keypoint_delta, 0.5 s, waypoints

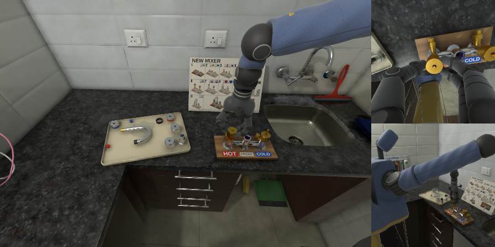R 196 495 469, 1 100 0, 97 0 -23, 29, tips 0 -26 176, 15 26 178, -15 26 178. Base. Head -6 44. Camera 619, 0 70 72, 100 0 0

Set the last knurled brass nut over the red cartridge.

R501523499514499498485499503t500514495i500489497m500488496 B500500500 E501500
